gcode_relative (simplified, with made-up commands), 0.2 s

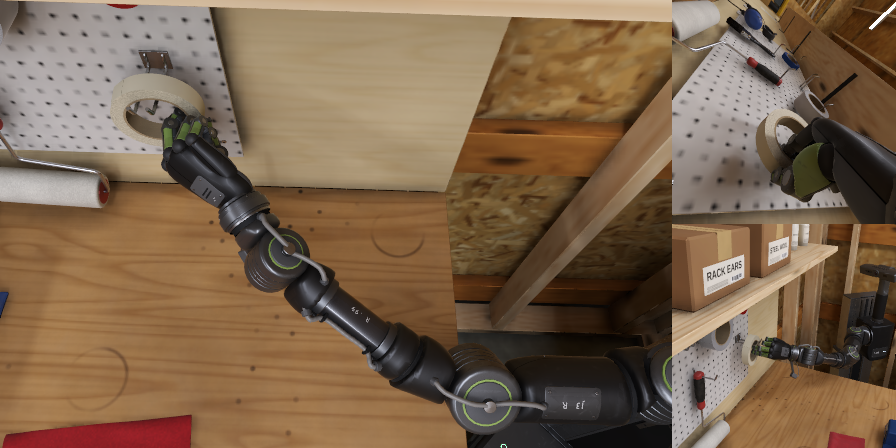R 314 -799 267, -64 -77 0, 66 -55 50, 10, tips 16 38 112, 24 63 113, 7 65 114, -12 48 55, -26 46 51. Camera 488 -360 806, -34 -34 -88, -73 69 2

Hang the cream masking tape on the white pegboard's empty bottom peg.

G91 G1 X0.0 Y0.0 Z0.0 A0.0 B0.0 C0.0 S0.0
M100 (thumb) -3.9 -22.2 10.6
M100 (index) 0.5 9.7 2.5
M100 (middle) 1.1 13.2 5.6
